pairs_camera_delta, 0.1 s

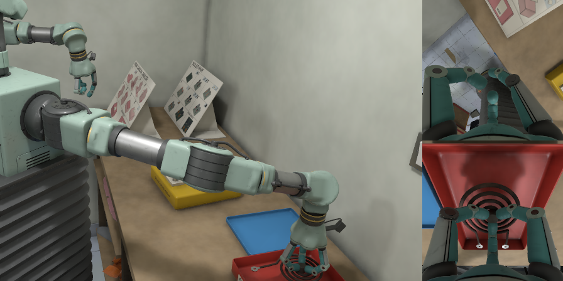R 229 325 1057, -8 91 40, -17 38 -91, 15, tips 0 -15 132, 14 7 132, -14 8 132. L -474 -182 1616, 5 80 59, 97 -19 17, 10, tips 0 -1 147, 16 -9 108, -17 -9 108. Base. Camera 756, 8 -91 -40

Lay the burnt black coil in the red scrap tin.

R: position x=-2 y=+26 z=+12 rotation rx=+0.3 ry=-0.1 rz=+0.3 grip=-15 thumb thumb_x=+0 thumb_y=+12 thumb_z=-8 index index_x=-16 index_y=-9 index_z=-13 middle middle_x=+16 middle_y=-10 middle_z=-12 | L: position x=+0 y=+0 z=+0 thumb thumb_x=+0 thumb_y=+0 thumb_z=+0 index index_x=+0 index_y=+0 index_z=+0 middle middle_x=+0 middle_y=+0 middle_z=+0 | base forward=+0 left=+0 turn_left=+0.0
